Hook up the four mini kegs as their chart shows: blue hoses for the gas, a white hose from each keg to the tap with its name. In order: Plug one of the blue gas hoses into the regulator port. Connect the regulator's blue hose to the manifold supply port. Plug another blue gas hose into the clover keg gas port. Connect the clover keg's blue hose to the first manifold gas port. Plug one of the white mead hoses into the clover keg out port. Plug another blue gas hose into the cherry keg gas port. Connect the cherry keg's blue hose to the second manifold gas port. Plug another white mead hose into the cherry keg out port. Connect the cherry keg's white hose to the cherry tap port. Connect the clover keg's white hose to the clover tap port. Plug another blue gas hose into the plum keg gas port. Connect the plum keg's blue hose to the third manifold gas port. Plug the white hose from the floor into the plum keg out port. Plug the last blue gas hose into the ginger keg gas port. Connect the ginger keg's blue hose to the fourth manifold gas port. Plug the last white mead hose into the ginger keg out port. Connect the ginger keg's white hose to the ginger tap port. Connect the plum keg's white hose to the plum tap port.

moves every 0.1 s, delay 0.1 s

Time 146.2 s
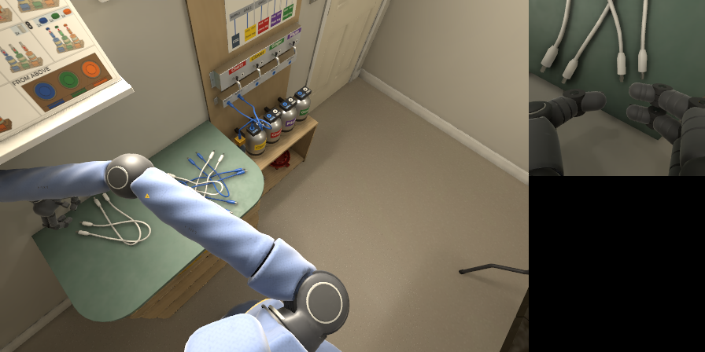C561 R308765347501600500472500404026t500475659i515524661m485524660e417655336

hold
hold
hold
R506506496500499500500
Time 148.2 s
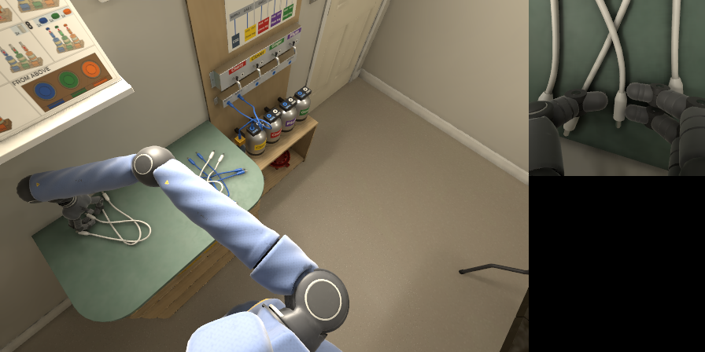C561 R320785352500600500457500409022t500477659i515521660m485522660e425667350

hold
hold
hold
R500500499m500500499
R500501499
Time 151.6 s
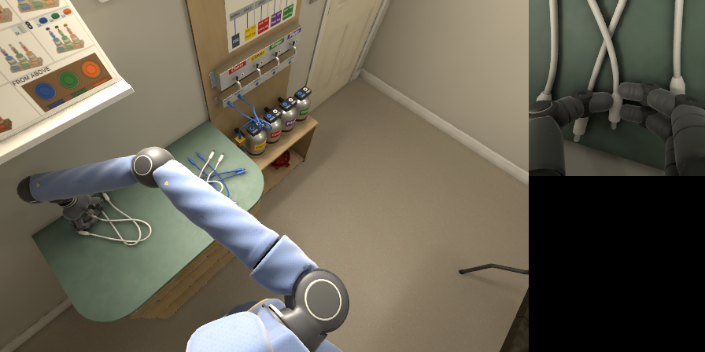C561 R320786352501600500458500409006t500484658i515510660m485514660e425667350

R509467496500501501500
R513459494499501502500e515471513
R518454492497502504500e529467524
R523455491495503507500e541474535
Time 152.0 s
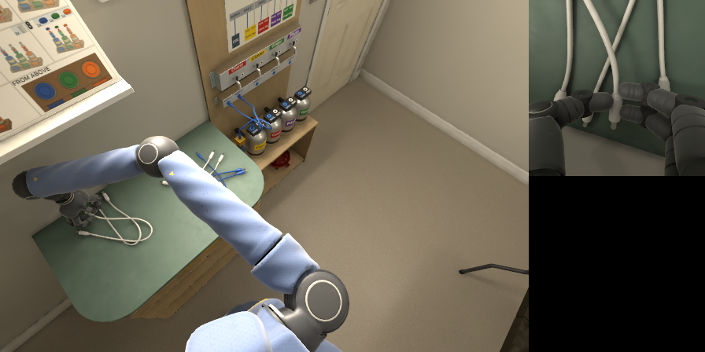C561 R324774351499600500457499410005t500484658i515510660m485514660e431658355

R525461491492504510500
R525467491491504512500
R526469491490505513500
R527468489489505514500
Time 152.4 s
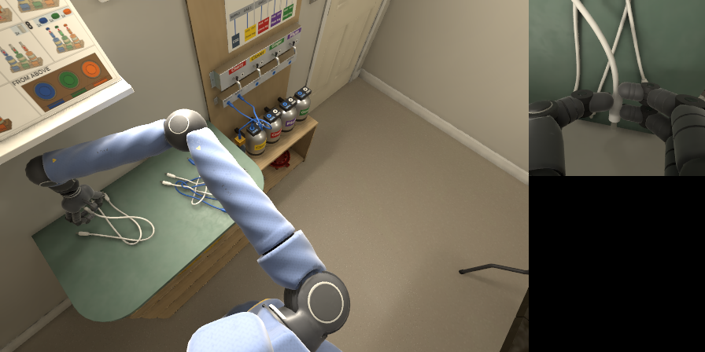C561 R335757347483598490453483413005t500484658i515510660m485514660e458650378

R529469487488505514500
R530469487488505514500e571518537
R532468487487505515500e574519533
R533467488486505516500
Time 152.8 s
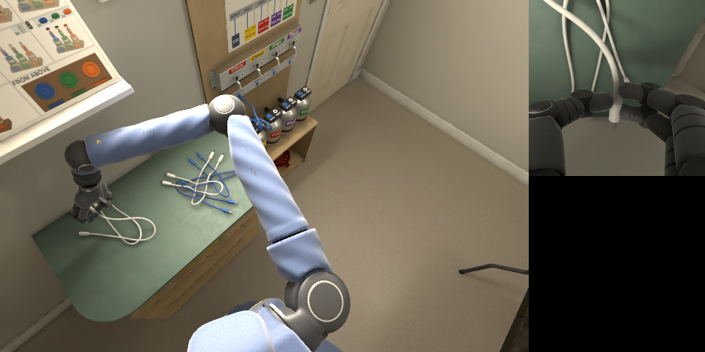C561 R345745343466592479452464420005t500484658i515510660m485514660e479653390

R534464490485505516500
R535462491484505515500
R535460494485505514500
R535460497487504511500e567517508
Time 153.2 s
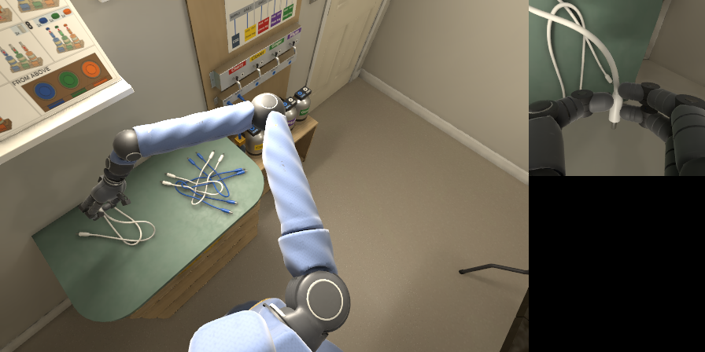C561 R359730339445577466457440433005t500484658i515510660m485514660e510662401

R534459501489503509500e562508504
R532458504490503507500
R531459506490503505500
R530459508490502505500t500517490i500485491m500485492
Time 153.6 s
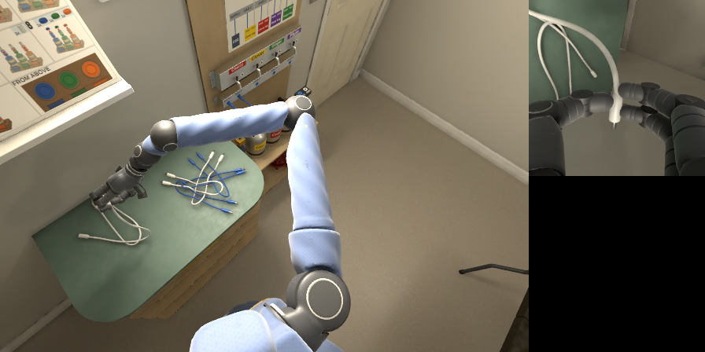C561 R373713340434563459462425446005t500484658i515510660m485514660e535666404

R529458509490502505500
R530458509491503505500e547504494
R529458509491503505500e546503493
R528458509491502505500e544502492
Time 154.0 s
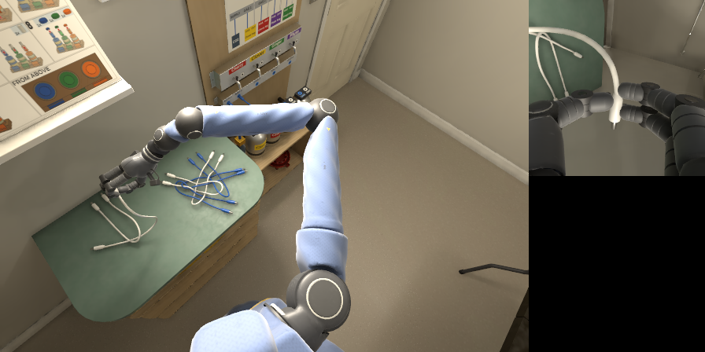C561 R385696344428553455465416458005t500484658i515510660m485514660e554667403

R526459509492502504500e539502492
R525460509494502503500e535500492
R524462509495501502500e530495491
R522462509
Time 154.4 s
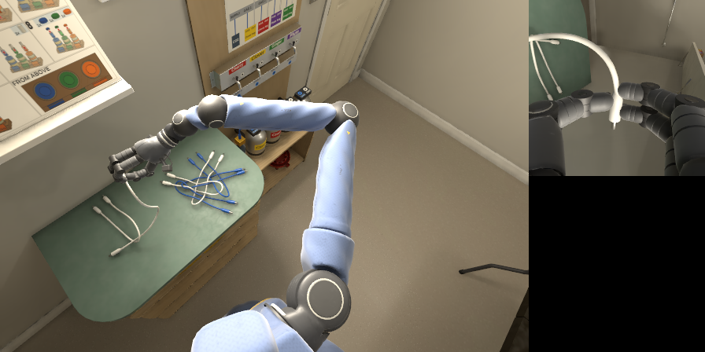C561 R398677349423543453468410469005t500484658i515510660m485514660e572666399

R520462509498500500500
R519463508
R519464508498501499500
R519462509
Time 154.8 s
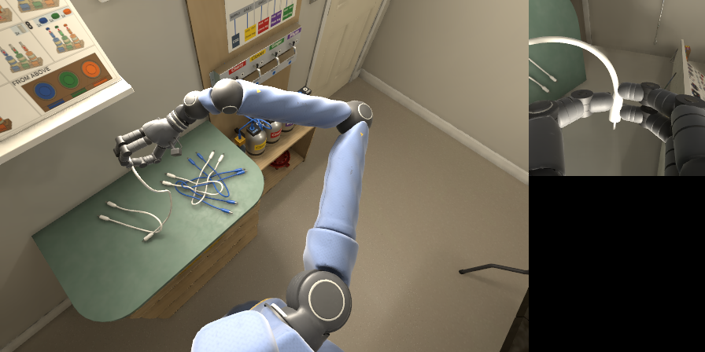C561 R405664353423542452468410471005t500484658i515510660m485514660e578663397

R519463509498500499500
R519462508e513490494
R519464508499500499500e514487493
R519462509499501499500e511489494
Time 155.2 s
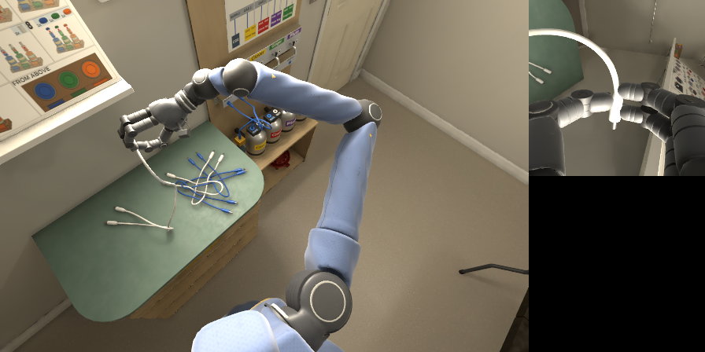C561 R415647358423542452467409474005t500484658i515510660m485514660e584657394

R519463508499501499500e508492495
R518464508499500499500e507492496
R517465507499500499500e506491496
R514466506499500499500e503490497
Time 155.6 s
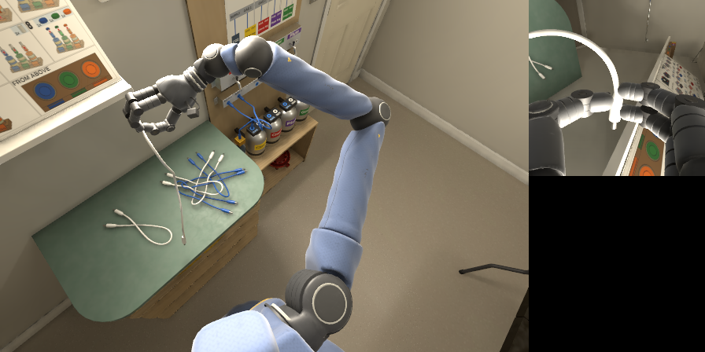C561 R422635362423542452466409475005t500484658i515510660m485514660e586654393

R512473504499500499500e502492497
R509479503
R506488502
R504493501
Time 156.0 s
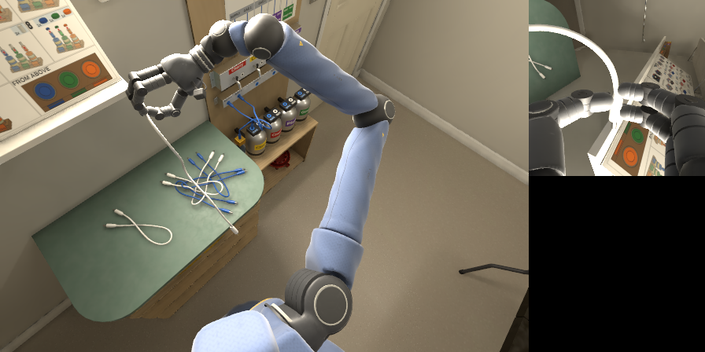C561 R427623365423542452465409477005t500484658i515510660m485514660e587650392

hold
R501499498
hold
hold
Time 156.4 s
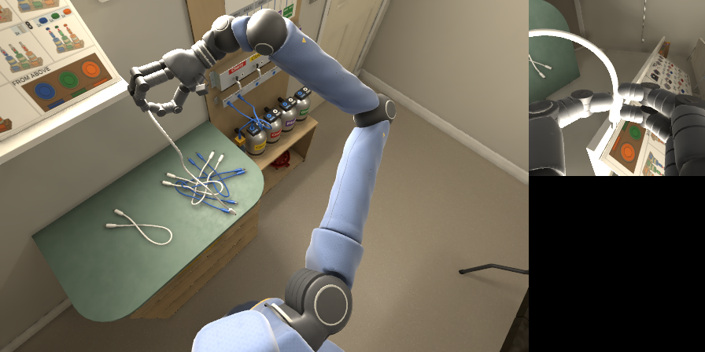C561 R428622366423542452465409477005t500484658i515510660m485514660e587650392

hold
hold
R499498498499501500500
R499499498
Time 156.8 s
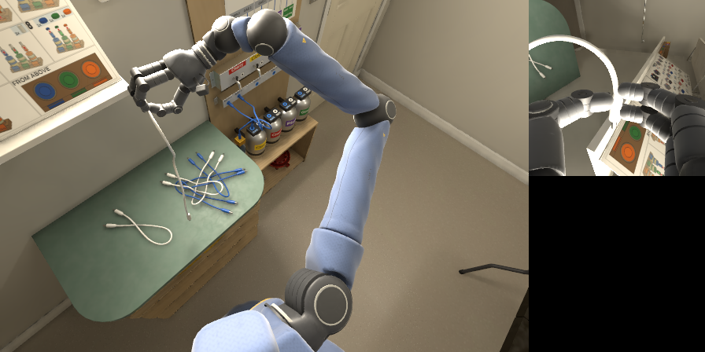C561 R428622366423542452465409477005t500484658i515510660m485514660e587650392

R499499498
hold
hold
hold
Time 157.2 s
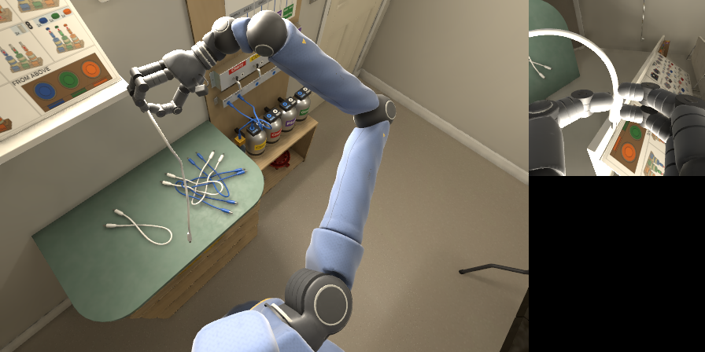C561 R428622366423542452465409478005t500484658i515510660m485514660e587650392

hold
hold
hold
hold
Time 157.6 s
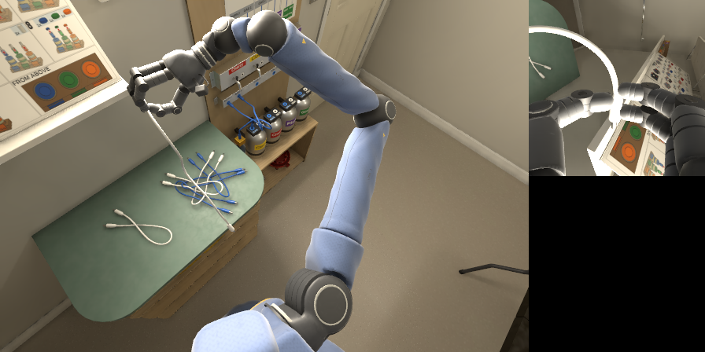C561 R428622366423542452465409478005t500484658i515510660m485514660e587650392

hold
hold
hold
hold
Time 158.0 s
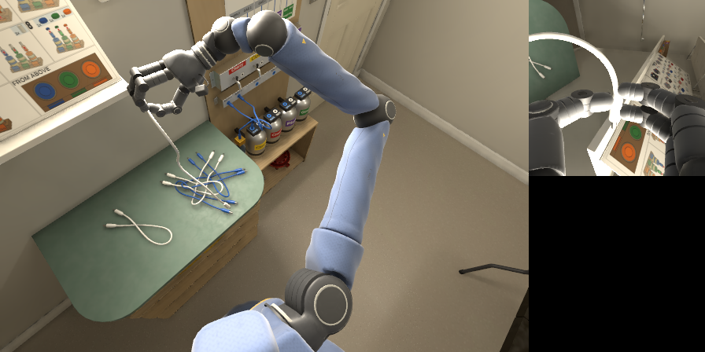C561 R428622366423542452465409478005t500484658i515510660m485514660e587650392

hold
hold
hold
hold
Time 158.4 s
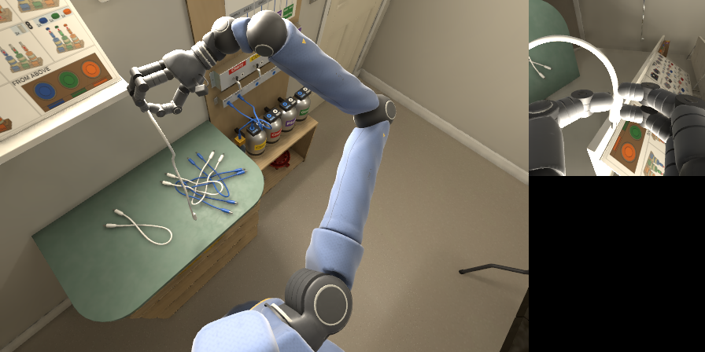C561 R428622366423542452465409478005t500484658i515510660m485514660e587650392

hold
hold
hold
hold
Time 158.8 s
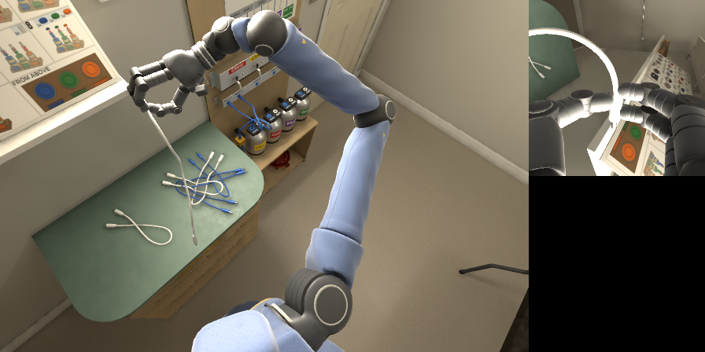C561 R428622366423542452465409478005t500484658i515510660m485514660e587650392

hold
hold
hold
hold
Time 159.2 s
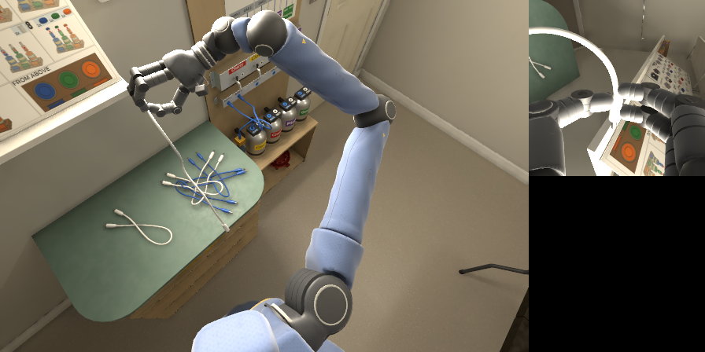C561 R428622366423542452465409478005t500484658i515510660m485514660e587650392

hold
B500498500
B500492500
B500485500
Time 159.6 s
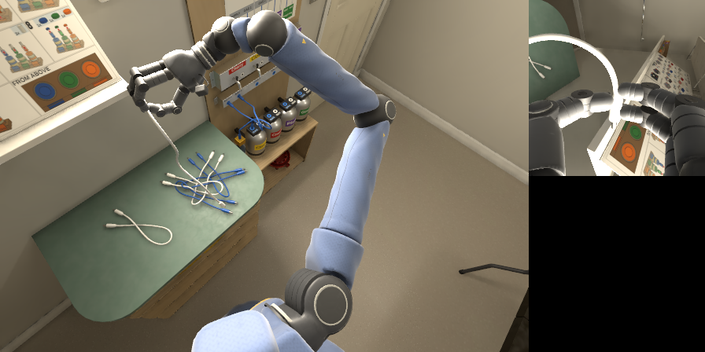C561 R428622366423542452465409478005t500484658i515510660m485514660e588650392

B500478500
B501471500
B501465501
B501461501
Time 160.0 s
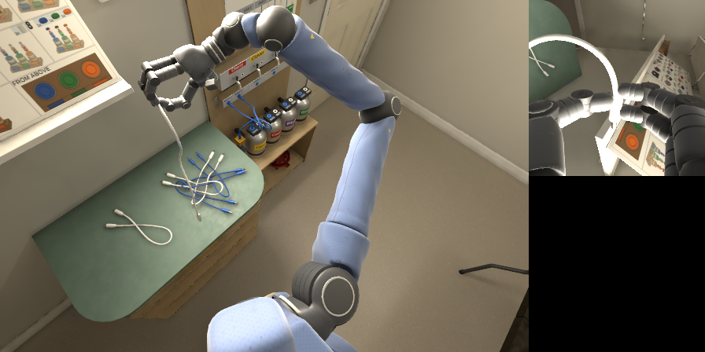C561 R436622373423542452465409478005t500484658i515510660m485514660e597650401

B500458500
B500455500
B500453501
B501452500
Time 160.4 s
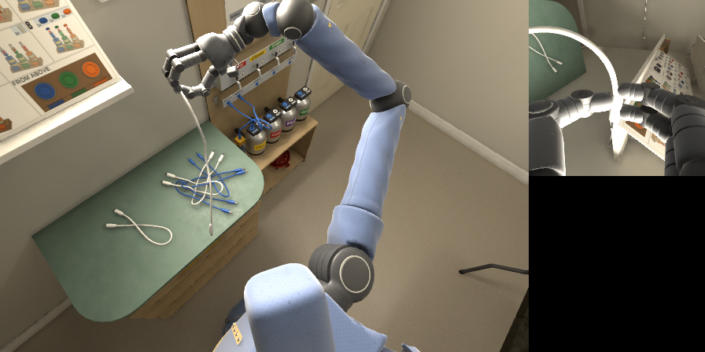C561 R448622385423542452465409478005t500484658i515510660m485514660e609650413

B501453500
B501456500
B500459500
B500463500
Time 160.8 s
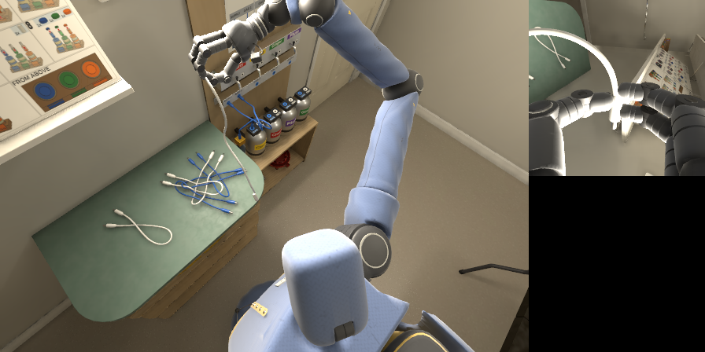C561 R461622399423541452465409478005t500484658i515510660m485514660e622650426

B501468501
B501474500
B500481500
B500488500
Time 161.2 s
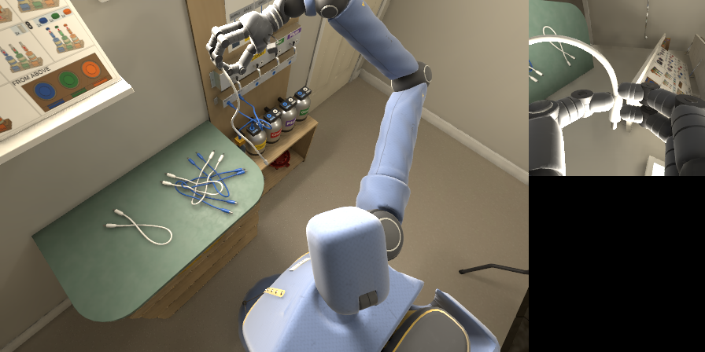C561 R470622408423542452465409478005t500484658i515510660m485514660e630650434

hold
hold
hold
hold
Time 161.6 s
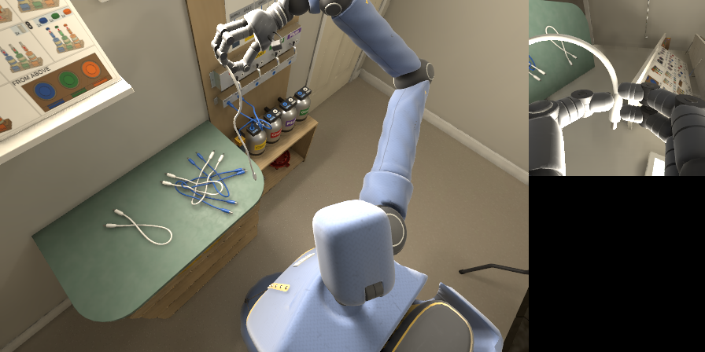C561 R471622408423542452465409478005t500484658i515510660m485514660e631650435

hold
R501499499
hold
hold
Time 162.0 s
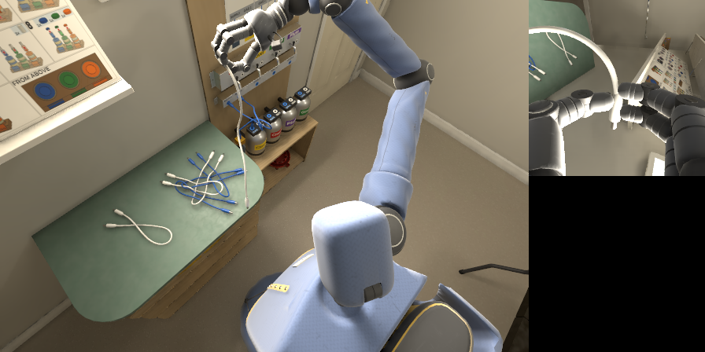C561 R472622409423542452465409478005t500484658i515510660m485514660e631650435

hold
hold
hold
hold
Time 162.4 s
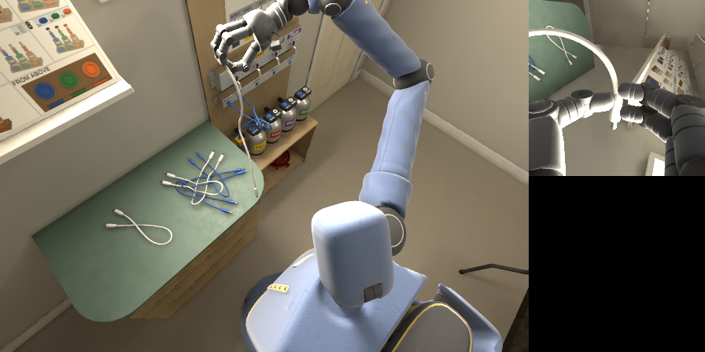C561 R471622408423542452465409478005t500484658i515510660m485514660e631650435

hold
hold
hold
hold
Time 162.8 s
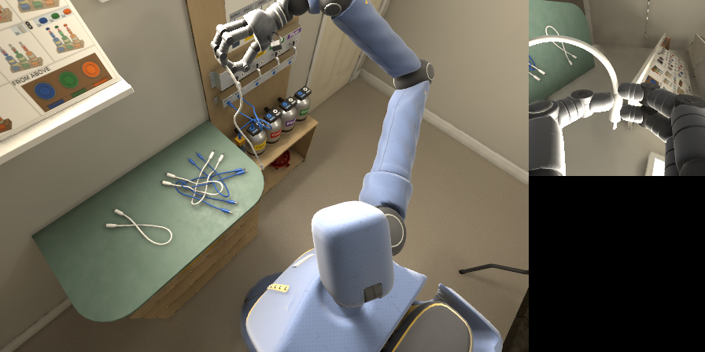C561 R471622409423542452465409478005t500484658i515510660m485514660e631650435

R503498499
R507498500
R513499502500500501500
R518502505499501503500
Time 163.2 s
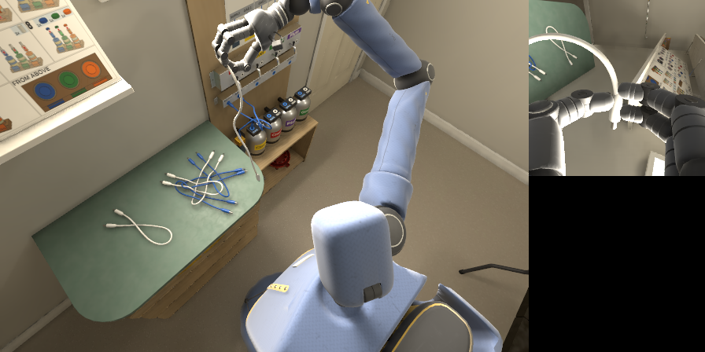C561 R473622409423541452465409478005t500484658i515510660m485514660e633651434

R525508508497503508500
R530514509495504513500
R533519509494505516500
R532521509493505518500
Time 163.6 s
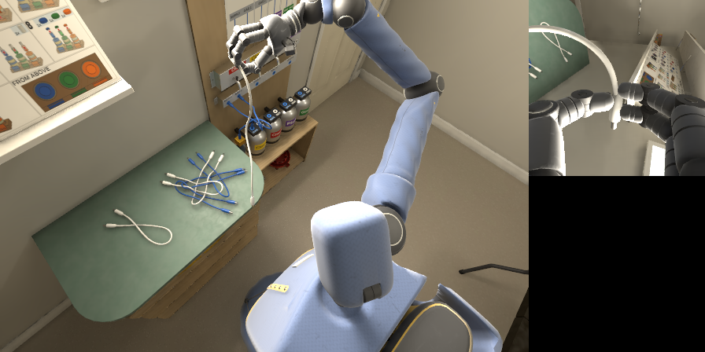C561 R484626414416529454476404483005t500484658i515510660m485514660e653664426

R531521509492505520500
R534522510492505521500
R539523512492505522500
R541524514491505523500
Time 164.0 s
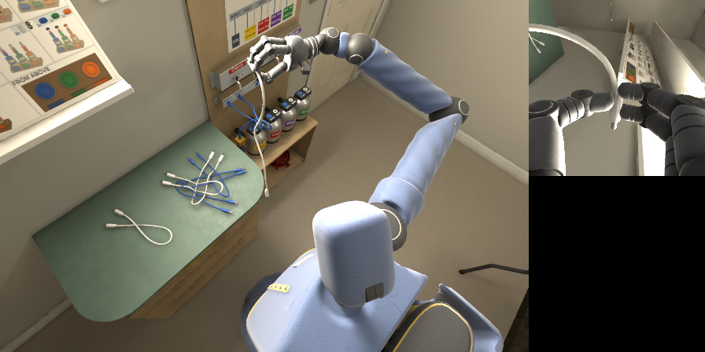C561 R495634418409504458498400494005t500484658i515510660m485514660e672672413

R542525515490504523500e536504460
R542526517490503523500
R544530520491503521500
R546535524491503517500
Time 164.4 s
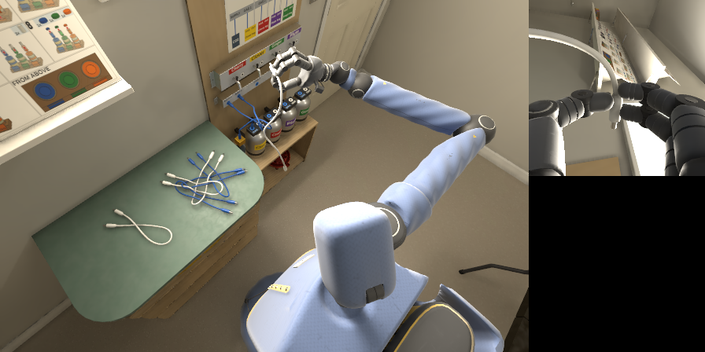C561 R514644427411468467532405507005t500484658i515510660m485514660e690674394

R547539526491501507500
R546543527492500496500
R544545528494498486500e517496476
R541546530495497479500
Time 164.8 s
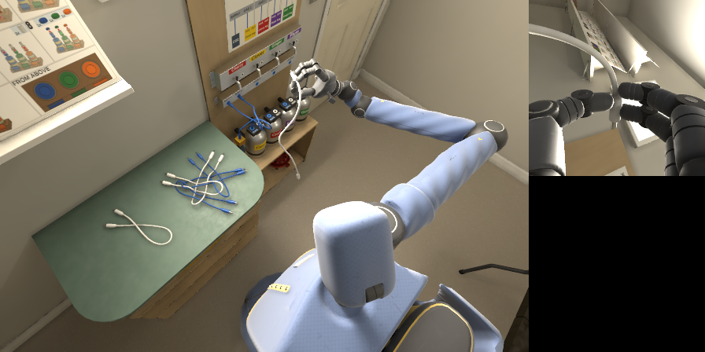C561 R531659437413459473538409516005t500484658i515510660m485514660e695672388

R538547533495498475500
R535547534495499474500
R533545533495501475500
R532544531495502475500
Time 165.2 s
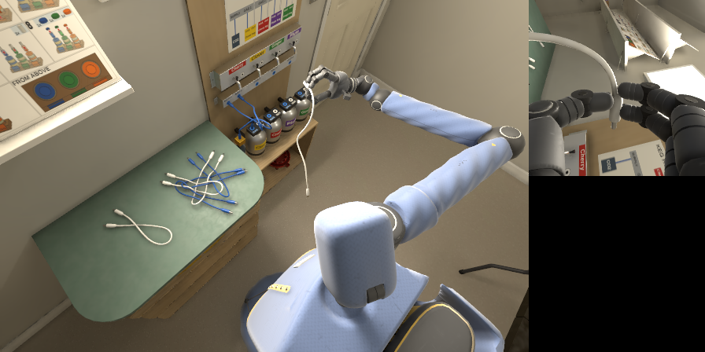C561 R548682454404490473503403524005t500484658i515510660m485514660e700666379

R530541529495503476500
R527536526496503478500
R524533524497503480500e494483507
R523533523497504481500e493486509
